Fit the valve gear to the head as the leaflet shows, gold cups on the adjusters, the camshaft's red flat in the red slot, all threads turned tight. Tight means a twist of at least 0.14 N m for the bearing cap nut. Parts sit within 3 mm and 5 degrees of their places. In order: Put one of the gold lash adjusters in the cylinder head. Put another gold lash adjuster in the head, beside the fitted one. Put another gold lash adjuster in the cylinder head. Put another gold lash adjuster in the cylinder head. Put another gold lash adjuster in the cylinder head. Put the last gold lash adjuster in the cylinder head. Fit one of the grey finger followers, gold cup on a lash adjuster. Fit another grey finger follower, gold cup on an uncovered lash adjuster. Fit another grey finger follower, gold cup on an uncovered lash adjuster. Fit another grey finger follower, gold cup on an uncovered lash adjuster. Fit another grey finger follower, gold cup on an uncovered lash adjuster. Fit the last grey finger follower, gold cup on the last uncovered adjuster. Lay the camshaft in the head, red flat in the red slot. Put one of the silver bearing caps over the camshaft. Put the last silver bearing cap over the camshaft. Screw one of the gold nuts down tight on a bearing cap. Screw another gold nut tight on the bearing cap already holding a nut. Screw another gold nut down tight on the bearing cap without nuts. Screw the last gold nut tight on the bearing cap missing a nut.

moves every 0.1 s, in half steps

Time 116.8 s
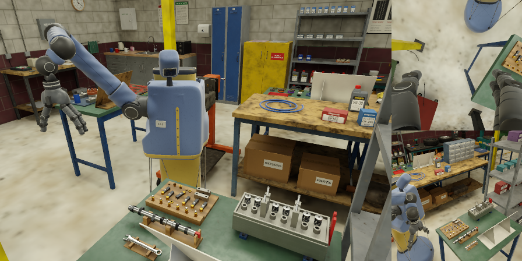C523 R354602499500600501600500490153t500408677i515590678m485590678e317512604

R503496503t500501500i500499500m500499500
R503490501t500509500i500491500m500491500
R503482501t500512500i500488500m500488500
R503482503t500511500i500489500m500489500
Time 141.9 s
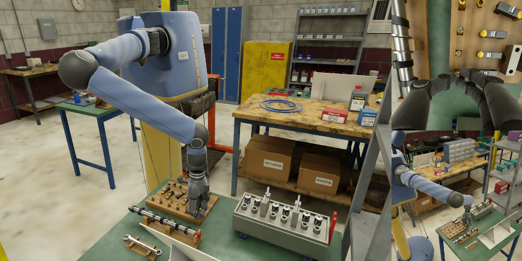C523 R497679453499600500546500589000t500488676i515514678m485508676e409530448

hold
hold
R499484503
R499470503
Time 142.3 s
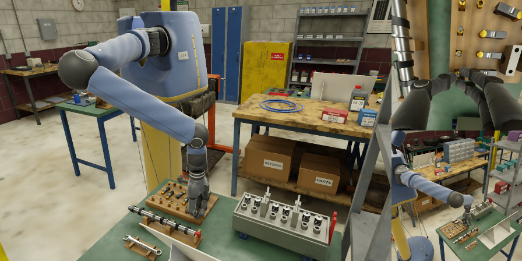C523 R497678453499600500546500589000t500489676i515514679m485507676e409529448

R503446503
R507426501e486472502
R520416495e497464499
R537418490
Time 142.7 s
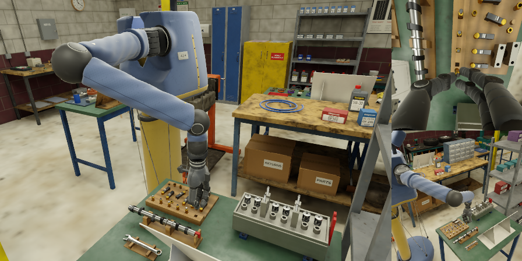C523 R499664453500600500546500589000t500489676i515514679m485507676e406523449

R560426481
R578434473
R588442471e578476488
R591444469e584472490
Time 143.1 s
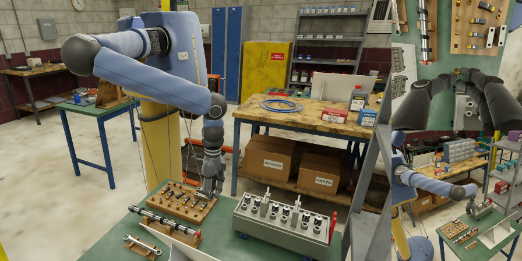C523 R514650447500600500546500589000t500489676i515514679m485507676e417518447

R590444470
R590442470
R588444471
R589446468e581478500
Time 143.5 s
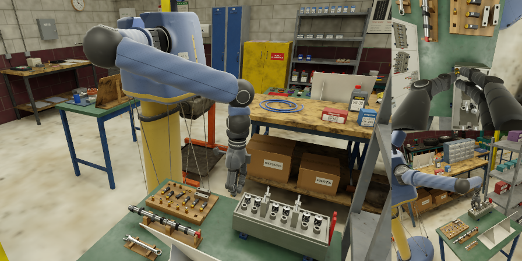C523 R534639440499600500546500589000t500489676i515514679m485507676e434512446

R591448469e588474504
R593448468
R593456468t500504499i500492497
R595462467
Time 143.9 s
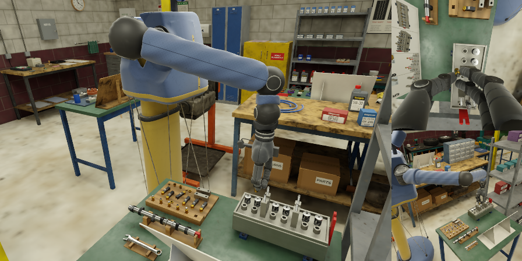C523 R554629432499600501546500589000t500489676i515514679m485507676e453507447

R597472466e605494518
R599478467e612498523
R601486467e615504529
R599494466
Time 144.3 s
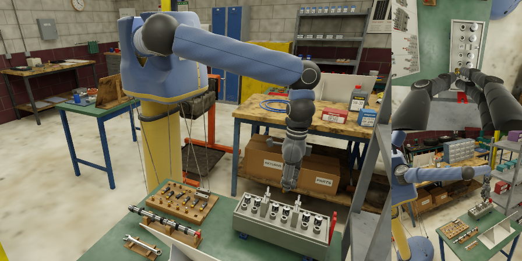C523 R576625425499600501546500589000t500489677i515514679m485507676e476506453

R599506466
R595522467
R580538474
R563548480
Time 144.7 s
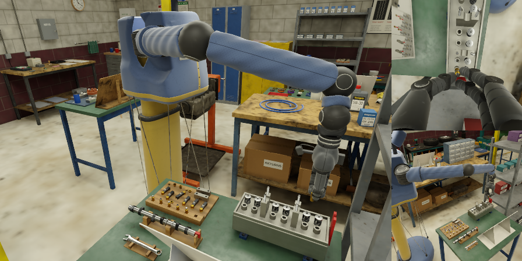C523 R596630417499600501546499589000t500489677i515514679m485507676e502513462

R538556487
R517560494
R504562498
R499560503
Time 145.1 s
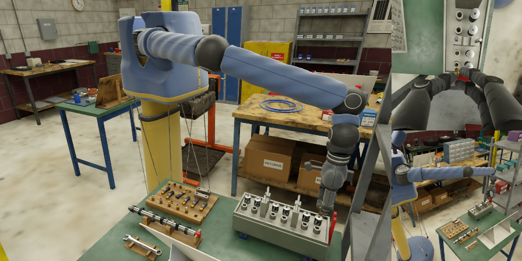C523 R602643415499600501546500589000t500489677i515514679m485507676e512523468

R496548502
R499530503497500499500
R498514505
hold
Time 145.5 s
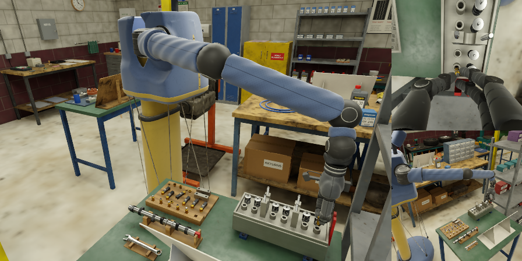C523 R602651415499600500546501589000t500489677i515514679m485507676e513529469

hold
hold
hold
hold
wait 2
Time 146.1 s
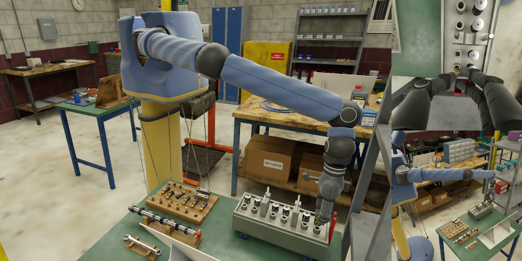C523 R602651415499600500546501589000t500489677i515514679m485507676e512528468

hold
R496496506
hold
R498496505
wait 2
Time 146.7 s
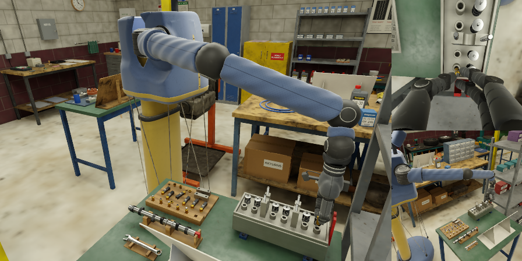C523 R602651415499600500546501589000t500489677i515514679m485507676e512528468

R496504502501500497500
R496510502
R496512500501500497500
R499512503501500497500
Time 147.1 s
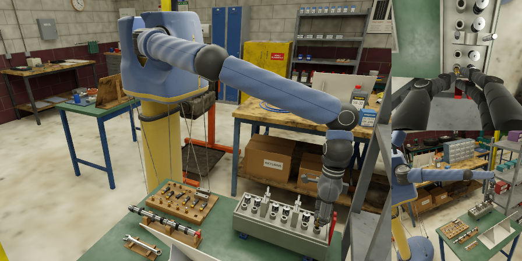C523 R602653415501600500546499589000t500489677i515514679m485507676e511530468

R499512503
R498512505
R498512505
R497512503
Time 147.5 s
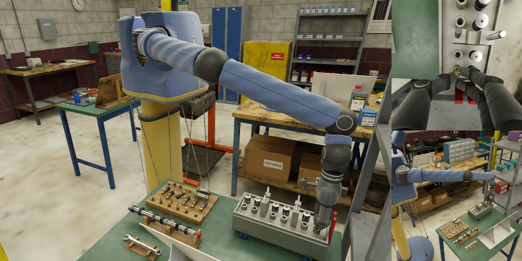C523 R602657415501600501546499589000t500489677i515514679m485507676e511532468

R497506503
hold
hold
Rt500503498i500493497
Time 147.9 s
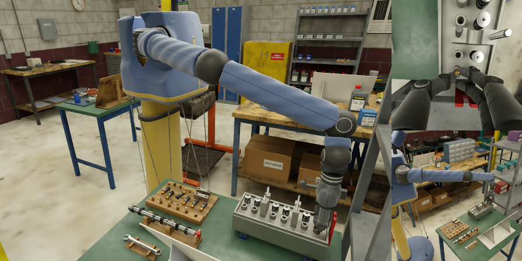C523 R602658414501600501546499589000t500489677i515514679m485507676e511533468

Rt500501499i500498499
Rt500499500i500501500m500501500
Rt500498500i500503500m500503500
Rt500497500i500504500m500504500
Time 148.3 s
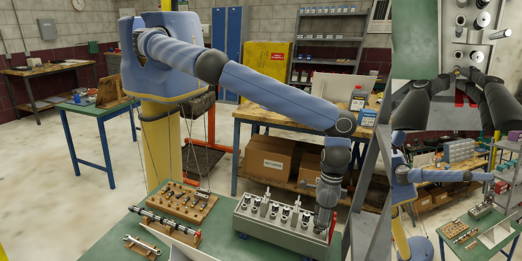C523 R602658414502600501546499589003t500487677i515515679m485508676e511533468

Rt500496500i500505500m500505500
Rt500495500i500503500m500505501
Ri500499500m500505502
Rt500498500i500498500
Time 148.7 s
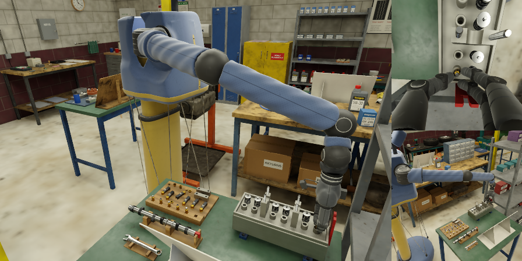C523 R602658414502600501546499589012t500482677i515518678m485514677e511533468

Rm500503501
hold
hold
R497484503e513498509
R497466503
